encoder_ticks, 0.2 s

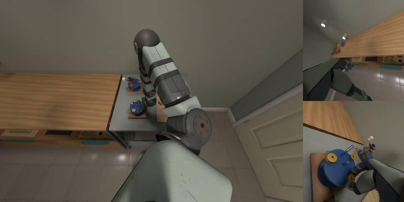R joints 122 24 -13 130 -2 48 -4, 385 -348 89, -1 0 -100, 91 -41 -1, 16, tips 13 25 104, 20 52 105, 6 54 105, -8 35 48. L joints 151 49 52 106 68 -10 -37, 512 278 422, 0 0 -100, -100 0 0, 81, tips 13 10 103, 18 -89 104, 3 -89 105, -11 -90 102. Torso joints 812. Base. Head -54 55. Camera 97 -58 734, 33 -46 -82, -81 -59 0
3432,2317,1895,3525,2024,2592,2003,16,13,25,104,20,52,105,6,54,105,-8,35,48,3765,2608,2643,3251,2816,1938,1631,81,13,10,103,18,-89,104,3,-89,105,-11,-90,102,812,0,0,2048,1432,2675

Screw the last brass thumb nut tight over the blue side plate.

3403,2228,1993,3523,2310,2552,2428,1,15,46,96,18,43,101,5,43,100,-8,36,47,3766,2609,2643,3252,2817,1938,1631,81,13,10,103,18,-89,104,3,-89,105,-11,-90,102,812,0,0,2048,1433,2675
